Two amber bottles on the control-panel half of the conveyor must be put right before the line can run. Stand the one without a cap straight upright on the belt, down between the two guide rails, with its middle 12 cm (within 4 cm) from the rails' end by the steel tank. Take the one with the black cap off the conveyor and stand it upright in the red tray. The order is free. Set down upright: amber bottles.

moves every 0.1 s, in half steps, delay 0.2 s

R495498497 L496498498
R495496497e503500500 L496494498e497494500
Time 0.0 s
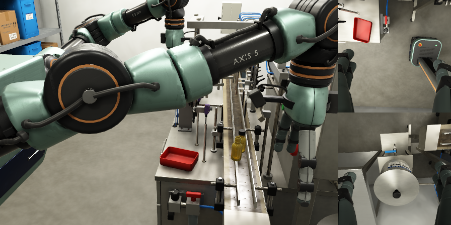C523 R551573360500600500516500599126t500425646i512574647m488574647e475531341 L505573493500600500484500401126t500575645i512426647m488426647e436546517

R495484497e499482501 L496484498e501488501
R492468497e500468500 L496468498e501472501
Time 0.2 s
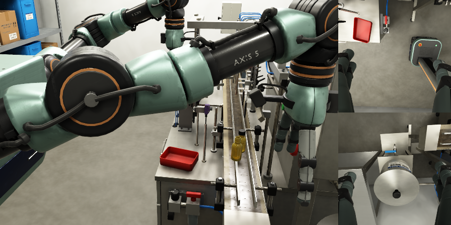C523 R552573360500600500516500599126t500425646i512574647m488574647e476532341 L505573492500600500484500401126t500575645i512426647m488426647e436545517

R492454497e503468500 L495454497e496448498
R493446495e507476499 L495444497e488422495
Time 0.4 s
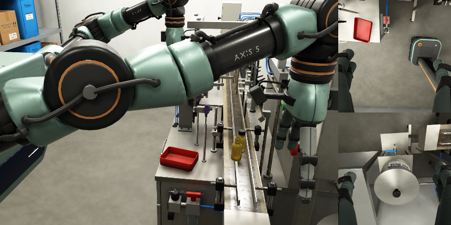C523 R552572360500600500516500599126t500425646i512574647m488574647e476530341 L505572493500600500484500401126t500575645i512426647m488426647e436545517

R495444497e507476499 L496442498e489418494
R495450497e504466499 L496448498e495436497
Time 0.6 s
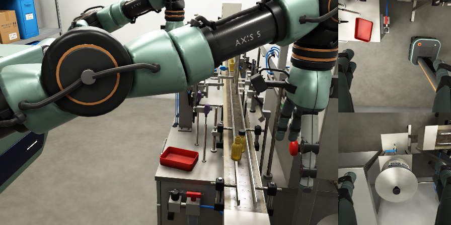C523 R551566361500600500516500599126t500425646i512574647m488574647e476526341 L505566492500600500484500401126t500575645i512426647m488426647e435540517

R495454497e500458500 L496452498e499450499
R495454497e500456500 L497454500e500452500
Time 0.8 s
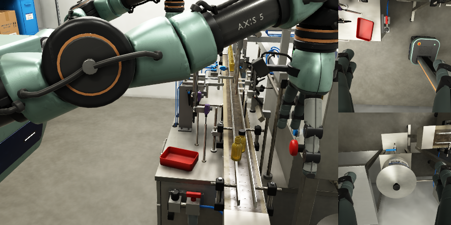C523 R551560360500600500516500599126t500425646i512574647m488574647e476523341 L505560492500600500484500401126t500575645i512426647m488426647e434530516

R493452498e500458500 L497452500e499450499
R493452498e500456500 L496454498e500454500
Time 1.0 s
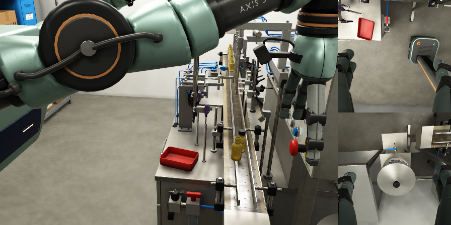C523 R551555360500600500516500599126t500425646i512574647m488574647e477518341 L505555492500600500484500401126t500575645i512426647m488426647e434525516

R495454497e500452500 L495452497e501458501
R493464495e496444501 L495462497e510482505
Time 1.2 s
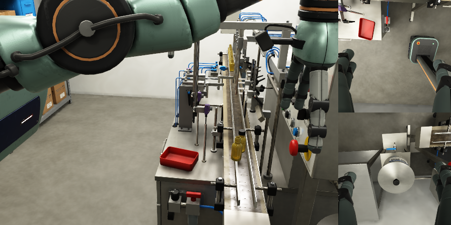C523 R551550361500600500516500599126t500425646i512574647m488574647e477514341 L505550493500600500484500401126t500575645i512426647m488426647e434520516

R495474497e493448501 L496472498e512500505
R495488497e497476500 Le508504503
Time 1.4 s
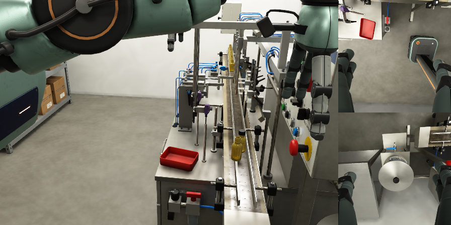C523 R551545360500600500516500599126t500425646i512574647m488574647e476508341 L505545492500600500484500401126t500575645i512426647m488426647e434516516

hold
hold
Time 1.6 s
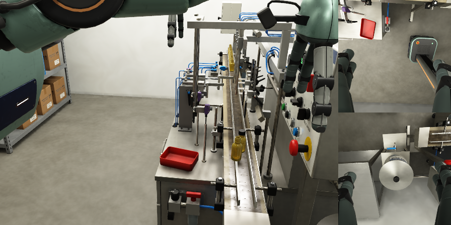C523 R551543360500600500516500599126t500425646i512574647m488574647e476502341 L505543492500600500484500401126t500575645i512426647m488426647e436516517

hold
hold
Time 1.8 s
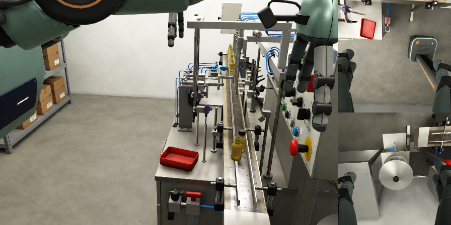C523 R552543361500600500516500599126t500425646i512574647m488574647e476501341 L505543493500600500484500401126t500575645i512426647m488426647e436516517

R492498497
L499504496496500498500
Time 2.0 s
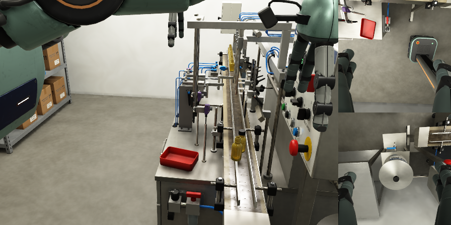C523 R552543360500600500516500599126t500425646i512574647m488574647e476501341 L505543492500600500484500401126t500575645i512426647m488426647e436516517

L513516488485496498500e508518500
L532532479472492496500e514522501
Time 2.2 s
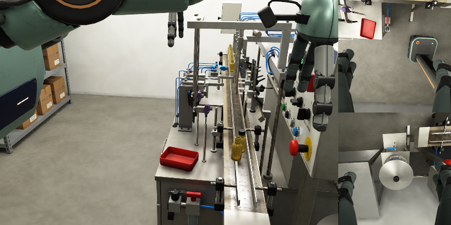C523 R552543360500600500516500599126t500425646i512574647m488574647e476501341 L505543492500600500484500401126t500575645i512426647m488426647e436516517

Re500500500 L547544471461488495500e524542500
L560556459449484494500e533570498
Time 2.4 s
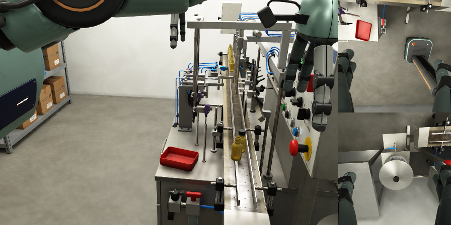C523 R551543360500600500516500599126t500425646i512574647m488574647e476502341 L507546491501600493486493401126t500575645i512426647m488426647e437519517

L565560455444480497500e532578493
L565564455441478497500e533582486
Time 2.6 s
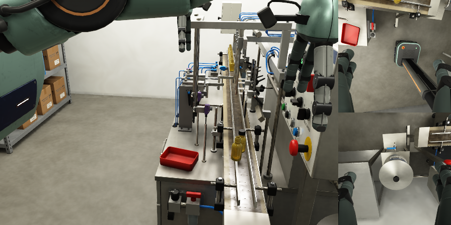C523 R551543360500600500516500599126t500425646i512574647m488574647e476503341 L513551487503597477491477403126t500575645i512426647m488426647e439523517

Re500500500 L563562459443474500500e526584484
L554554465450474502500e524578481
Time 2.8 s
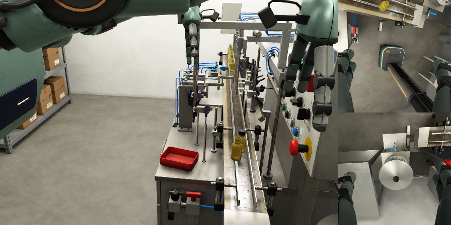C523 R552543360500600500516500599126t500425646i512574647m488574647e476502341 L521557482506590457498457410126t500575645i512426647m488426647e443531516

L543546473462478502500
L528534480472484501500
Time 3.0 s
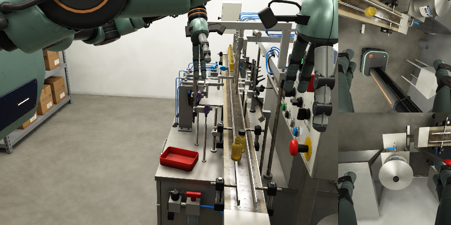C523 R552543361500600500516500599126t500425646i512574647m488574647e476502341 L528564477510580440506440421126t500575645i512426647m488426647e445540515

L513516488484490501500
hold
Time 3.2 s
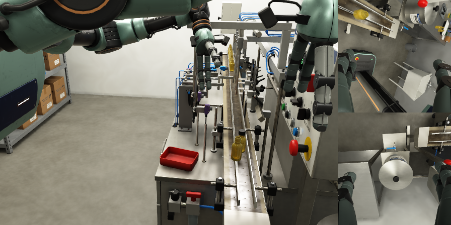C523 R552543361500600500516500599126t500425646i512574647m488574647e476502341 L533569475513571431513430430126t500575645i512426647m488426647e447546513

L496498498
hold
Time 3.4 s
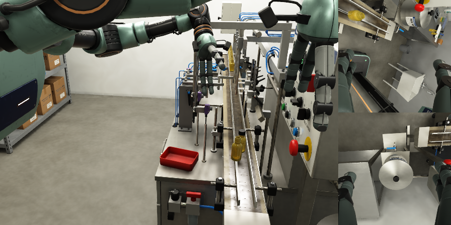C523 R552543360500600500516500599126t500425646i512574647m488574647e476502341 L534570474515568428515427434126t500575645i512426647m488426647e447549512

hold
hold
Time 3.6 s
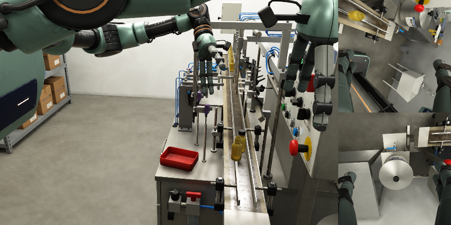C523 R552543360500600500516500599126t500425646i512574647m488574647e476502341 L534570474515568428515427434126t500575645i512426647m488426647e447549512

hold
L492496497
L490494495
hold
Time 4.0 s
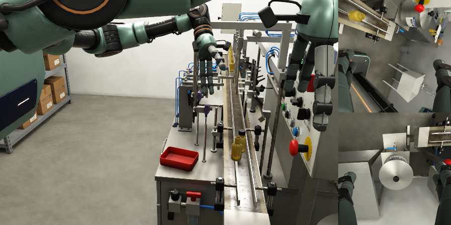C523 R552543360500600500516500599126t500425646i512574647m488574647e476502341 L534570474515568428515427434126t500575645i512426647m488426647e447549512

hold
hold
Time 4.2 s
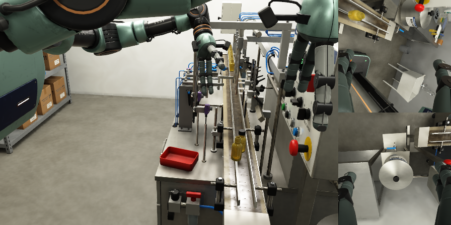C523 R552543360500600500516500599126t500425646i512574647m488574647e476502341 L534570473515568428515427433126t500575645i512426647m488426647e447548513

L507510493489490499500t500497500i500503500m500503500
L521522487476478500500t500489500i500511500m500511500
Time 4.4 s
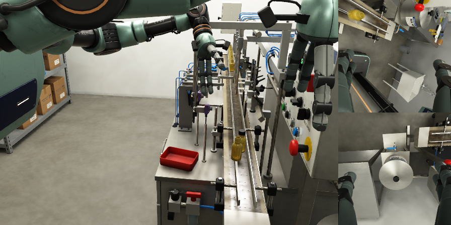C523 R552543360500600500516500599126t500425646i512574647m488574647e476502341 L534570473515568428515427433126t500575645i512426647m488426647e447548513

L531534483467470500500t500488500i500512500m500512500
L533536483465464500500t500490500i500511500m500511500
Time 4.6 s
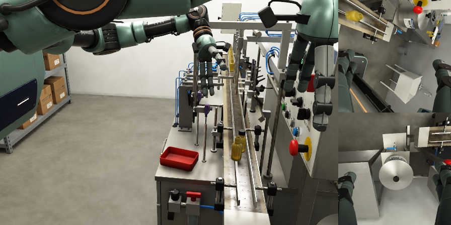C523 R552543360500600500516500599126t500425646i512574647m488574647e476502341 L535571472519564426518423438126t500573646i512428647m488428647e446548513

L532538482463460501500t500493500i500511500m500511500
L531536483464458502500t500494500i500511500m500511500
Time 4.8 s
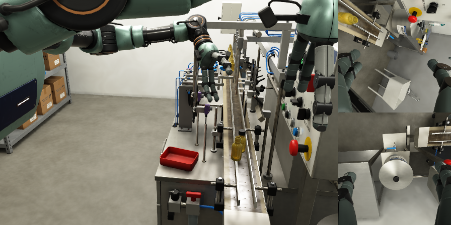C523 R552543360500600500516500599126t500425646i512574647m488574647e476502341 L540575471527555421524416451109t500564646i512438647m488438647e444549513

L529534485464458502500t500494500i500511500m500511500
L525532486467458502500t500494500i500511500m500511500
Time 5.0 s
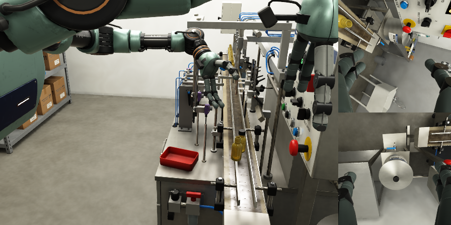C523 R552543361500600500516500599126t500425646i512574647m488574647e476502341 L544579469539544419532411467099t500560646i512444647m488444647e441549514

L522530488469456504500t500493500i500511500m500511500
L519528491470456505500t500492500i500511500m500511500
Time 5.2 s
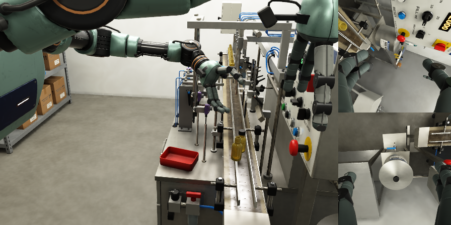C523 R552543360500600500516500599126t500425646i512574647m488574647e476502341 L547583467550534421537408484088t500556646i512451647m488451647e439550514

L516526491471454507500t500491500i500512500m500512500
L512524492471454510500t500491500i500505500m500505500
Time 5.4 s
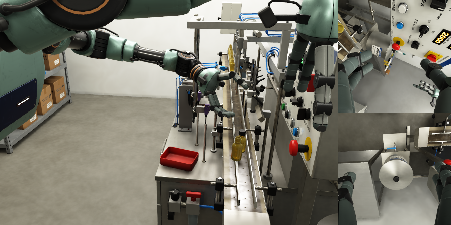C523 R552543360500600500516500599126t500425646i512574647m488574647e476502341 L550586467562527426540408500078t500552646i512457647m488457647e437551514

L509522495474454513500t500491500i500505500m500505500
L507518496475456514500t500491500i500503500m500503500
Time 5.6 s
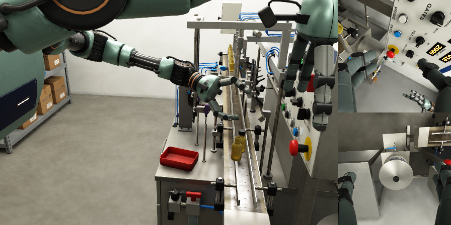C523 R552543360500600500516500599126t500425646i512574647m488574647e476502341 L553589466573522435541410517065t500546646i512464647m488464647e435553514

L504516496476456516500t500500499i500502499m500502499
L500516497478458517500t500492498i500509498m500509498
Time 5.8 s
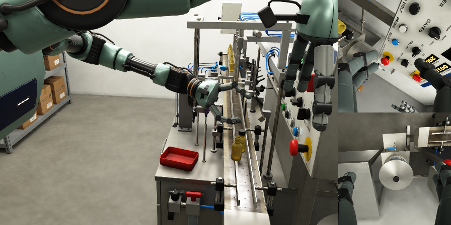C523 R552543360500600500516500599126t500425646i512574647m488574647e476502341 L554592466581520446542415532058t500541646i512465647m488465647e432556514

L499514499478460520500t500496500i500501500m500501500
L497512500479460522500t500495500
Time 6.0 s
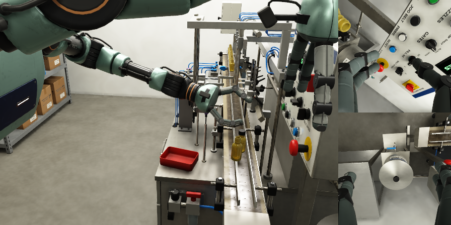C523 R552543360500600500516500599126t500425646i512574647m488574647e476502341 L556594466588521457541421546055t500539646i512467646m488467646e431559513

L497510500480464523500
L494510500480466526500
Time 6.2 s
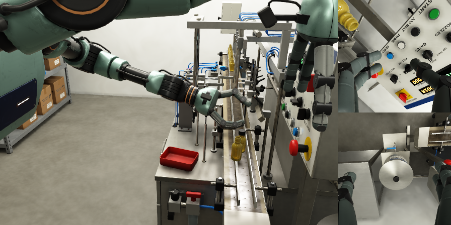C523 R552543360500600500516500599126t500425646i512574647m488574647e476502341 L556596466592524468539428558048t500535645i512470646m488470646e429562511

L494510500480468529500
L494508500481470530500
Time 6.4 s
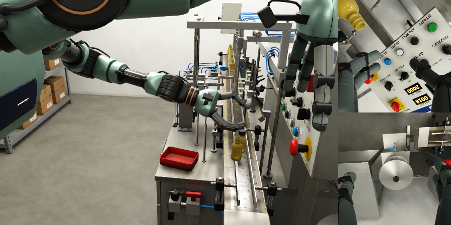C523 R551543360500600500516500599126t500425646i512574647m488574647e476502341 L556598466593531478537437568048t500534645i512468647m488468647e429566510

L495508497483472532500
L495508497483474532500
